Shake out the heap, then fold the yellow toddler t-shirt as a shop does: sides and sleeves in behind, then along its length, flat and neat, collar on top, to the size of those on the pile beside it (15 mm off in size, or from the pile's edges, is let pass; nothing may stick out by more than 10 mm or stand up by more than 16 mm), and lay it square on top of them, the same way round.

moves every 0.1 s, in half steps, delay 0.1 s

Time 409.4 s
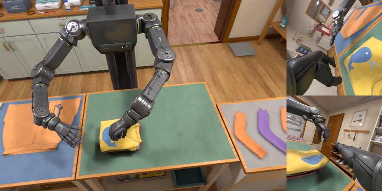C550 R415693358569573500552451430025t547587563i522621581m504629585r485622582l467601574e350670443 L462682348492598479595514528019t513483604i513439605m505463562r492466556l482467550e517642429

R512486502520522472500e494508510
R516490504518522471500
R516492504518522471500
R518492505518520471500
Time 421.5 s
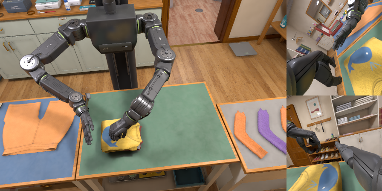C550 R439691363582552475485477404025t547587563i522621581m504629585r485622582l466604570e348649435 L462682348492598479595514528019t513483604i513439605m505463562r492466556l482467550e517642429

R506510497485482535500e525452475
R505514498487482536500e527456476
R505516498487482536500e529462477
R505518498485482535500e528466479
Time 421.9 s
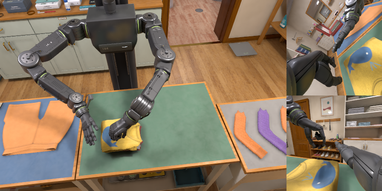C550 R439694362572566478502467406025t547587563i522621581m504629585r485622582l466604570e351641431 L462682348492598479595514528019t513483604i513439605m505463562r492466556l482467550e517642429

R506518497485482535500e529472477
R508522498485482535500e535474478
R506522497485482535500
R507524499485482535500
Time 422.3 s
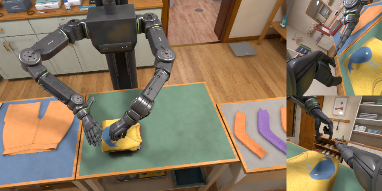C550 R440698362559578479520461410025t547587563i522621581m504629585r485622582l466604570e356636428 L462682348492598479595514528019t513483604i513439605m505463562r492466556l482467550e517642429

R508524498485482535500
R513526498485486535500
R514530499482492533500
R517536498478500531500
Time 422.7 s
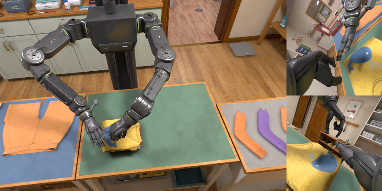C550 R441703361544587477538459417025t547587563i522621581m504629585r485622582l466604570e363631425 L462682348492598479595514528019t513483604i513439605m505463562r492466556l482467550e517642429

R519538499475506528500
R514528499482506520500
R508514502
hold
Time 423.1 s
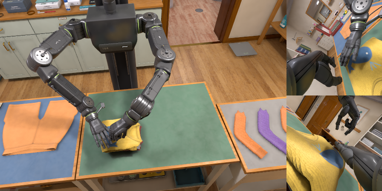C550 R443709360529589465544455422025t547587563i522621581m504629585r485622582l466604570e373630421 L462682348492598479595514528019t513483604i513439605m505463562r492466556l482467550e517642429

hold
hold
R501500503
R501504503
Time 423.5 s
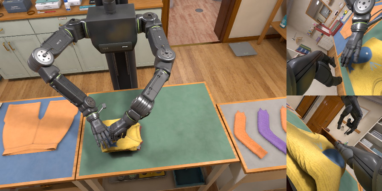C550 R443710360527589464544455422025t547587563i522621581m504629585r485622582l466604570e374630421 L462682348492598479595514528019t513483604i513439605m505463562r492466556l482467550e517642429

R501508503
R501510503
R502512501
R502512501
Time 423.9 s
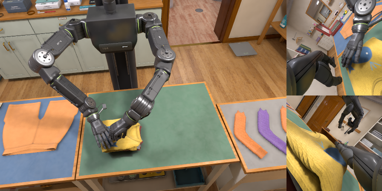C550 R443712360527589464544455422025t547587563i522621581m504629585r485622582l466604570e374631421 L462682348492598479595514528019t513483604i513439605m505463562r492466556l482467550e517642429

R501512503
R501512503
R501512503
R499514502
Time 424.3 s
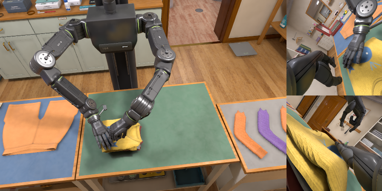C550 R444714360527589464544455422025t547587563i522621581m504629585r485622582l466604570e374633420 L462682348492598479595514528019t513483604i513439605m505463562r492466556l482467550e517642429

R501514503e500522500
R501514503e497526501
R501512503e497524501
R499510502e497524501
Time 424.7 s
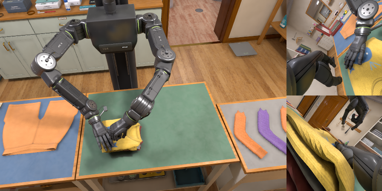C550 R444717360527589464544455422025t547587563i522621581m504629585r485622582l466604570e374636420 L462682348492597479595514528019t513483604i513439605m505463562r492466556l482467550e517642429

R499512502
R499514502i500499501
R501514503
R501516503500502500500
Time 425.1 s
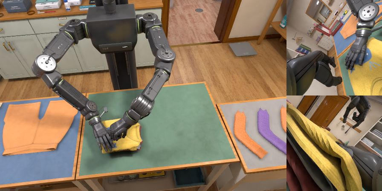C550 R444719360527589463544455423026t547587562i522622580m504629585r485622581l466604570e373639421 L462682348492597479595514528019t513483604i513439605m505463562r492466556l482467550e517642429

R501518503m500499501r500499501
Ri500498503r500499502
Ri500497504r500498502l501500500
R500500500502500501500m500498502r500498503
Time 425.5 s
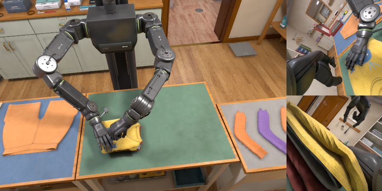C550 R444719360528588462543454423026t546588561i523623579m504630584r485623580l466604570e373641421 L462682348492597479595514528019t513483604i513439605m505463562r492466556l482467550e517642429

Ri500496505r500497503l501499500
Rt500499502i499496505m500498502l500500499
Ri499496504m500499502l500500499
Rr500498502l500500498
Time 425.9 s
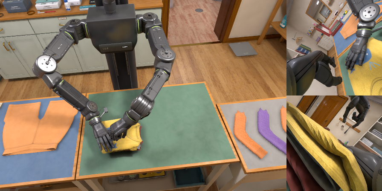C550 R444719360528588462543454423025t547587562i523621581m504629585r485622582l467603572e373640421 L462682348492598479595514528019t513483604i513439605m505463562r492466556l482467550e517642429

Rl500501497
Rm499499501l499502496
R500490504l499503495
R500462504r500499501l499503494
R498446503501498503500l500502497e500446500
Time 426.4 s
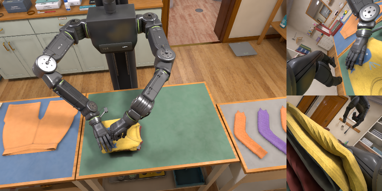C550 R444718360528588462543454423025t547587563i523620581m503628586r485621582l466603572e373640421 L462682348492597479595514528019t513483604i513439605m505463562r492466556l482467550e517642429

R499454506500492504500r500501500l500501499
R497472514500488504500t500500499i500502498m501501499r500501499
R493486526500484504500r500501499
R489494540501480503500
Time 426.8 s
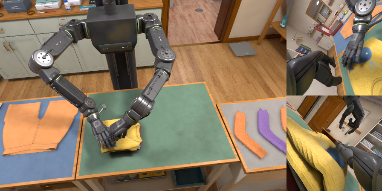C550 R443711361527589463547455424024t546587563i522618584m503628586r485622582l466604571e372632421 L462682348492597479595514528019t513483604i513439605m505463562r492466556l482467550e517642429

R484496553500480504500i500501499r500499500
R480498569500478504500
R477496583500480504500r500499500
R473498595501480503500r499504495
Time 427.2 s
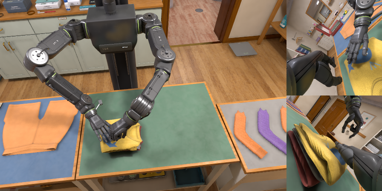C550 R441711369529590466556456430025t547587562i522620581m504629586r486618587l466604570e365631424 L462682348492598479595514528019t513483604i513439605m505463562r492466556l482467550e517642429

R469498604501480503500
R473500595501482503500e442502534
R483500564r500503496e461510524
R493500528502494501500e483506511
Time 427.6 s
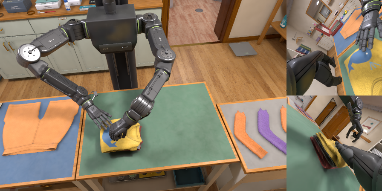C550 R436710386531590469565457438025t547587562i522620581m504629586r485619585l466605570e355629429 L462682348492598479595514528019t513483604i513439605m505463562r492466556l482467550e517642429

Re496504503
hold
hold
R501500503
